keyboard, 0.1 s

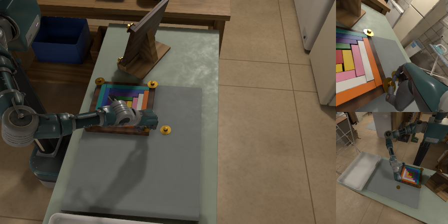R -93 1085 715, 0 100 -1, 81 0 58, 5, tips 18 32 107, 18 60 108, 7 45 62, -10 42 56, -22 42 51. Base. Camera 1144, 0 81 59, 100 1 0

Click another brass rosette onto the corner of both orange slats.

> x5
